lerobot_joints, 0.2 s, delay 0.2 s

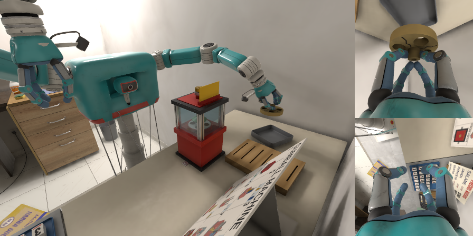R joints 112 76 -82 94 -62 104 -80, 434 -326 382, -1 0 -100, 54 -84 0, 43, tips 0 -28 123, 28 0 123, 0 28 123, -28 0 123. L joints 87 49 -88 59 -115 69 -147, 691 406 184, 46 42 -78, -89 16 -43, 16, tips 0 21 123, 21 0 123, 0 -8 117, -8 0 117. Torso joints 491. Base. Camera 885 -364 484, -66 60 -45, 69 72 -7
{"right_j1.pos": 111.8, "right_j2.pos": 76.4, "right_j3.pos": -82.4, "right_j4.pos": 93.6, "right_j5.pos": -62.5, "right_j6.pos": 103.9, "right_j7.pos": -79.7, "right_grip.pos": 34, "right_thumb_x.pos": 0.0, "right_thumb_y.pos": -28.4, "right_thumb_z.pos": 122.9, "right_index_x.pos": 28.4, "right_index_y.pos": 0.0, "right_index_z.pos": 123.1, "right_middle_x.pos": 0.0, "right_middle_y.pos": 28.2, "right_middle_z.pos": 123.4, "right_ring_x.pos": -28.2, "right_ring_y.pos": 0.0, "right_ring_z.pos": 123.3, "left_j1.pos": 87.4, "left_j2.pos": 49.3, "left_j3.pos": -88.5, "left_j4.pos": 59.3, "left_j5.pos": -114.9, "left_j6.pos": 69.2, "left_j7.pos": -147.0, "left_grip.pos": 13, "left_thumb_x.pos": 0.0, "left_thumb_y.pos": 21.4, "left_thumb_z.pos": 122.5, "left_index_x.pos": 21.0, "left_index_y.pos": 0.0, "left_index_z.pos": 122.9, "left_middle_x.pos": 0.0, "left_middle_y.pos": -7.9, "left_middle_z.pos": 117.1, "left_ring_x.pos": -8.1, "left_ring_y.pos": 0.0, "left_ring_z.pos": 117.3, "t1.pos": 490.5, "forward.pos": 0.0, "left.pos": 0.0, "turn_left.pos": 0.0}

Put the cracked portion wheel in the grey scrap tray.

{"right_j1.pos": 111.8, "right_j2.pos": 76.4, "right_j3.pos": -82.4, "right_j4.pos": 93.7, "right_j5.pos": -62.5, "right_j6.pos": 103.9, "right_j7.pos": -79.7, "right_grip.pos": 34, "right_thumb_x.pos": 0.0, "right_thumb_y.pos": -28.7, "right_thumb_z.pos": 123.0, "right_index_x.pos": 29.0, "right_index_y.pos": 0.0, "right_index_z.pos": 123.0, "right_middle_x.pos": 0.0, "right_middle_y.pos": 28.6, "right_middle_z.pos": 122.7, "right_ring_x.pos": -28.9, "right_ring_y.pos": 0.0, "right_ring_z.pos": 123.1, "left_j1.pos": 82.1, "left_j2.pos": 44.3, "left_j3.pos": -89.5, "left_j4.pos": 50.4, "left_j5.pos": -116.1, "left_j6.pos": 62.6, "left_j7.pos": -148.2, "left_grip.pos": 1, "left_thumb_x.pos": 0.0, "left_thumb_y.pos": 11.0, "left_thumb_z.pos": 118.4, "left_index_x.pos": 6.0, "left_index_y.pos": 3.0, "left_index_z.pos": 115.9, "left_middle_x.pos": 0.0, "left_middle_y.pos": -7.4, "left_middle_z.pos": 116.2, "left_ring_x.pos": -7.6, "left_ring_y.pos": 0.0, "left_ring_z.pos": 116.3, "t1.pos": 490.5, "forward.pos": 0.1, "left.pos": 0.0, "turn_left.pos": 0.0}
